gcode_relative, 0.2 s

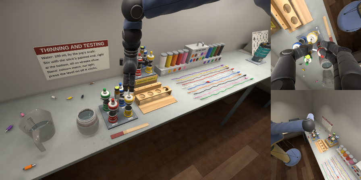R 689 -343 260, 2 -1 -100, -70 72 -2, 22, tips 0 -22 175, 15 23 178, -15 22 178. Base. Camera 280 45 695, 53 -57 -63, -69 -72 7

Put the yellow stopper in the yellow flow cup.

G91 G1 X-0.8 Y0.3 Z-7.4 A0.0 B0.0 C0.0 S25.7
M100 (thumb) 0.0 -0.9 1.1
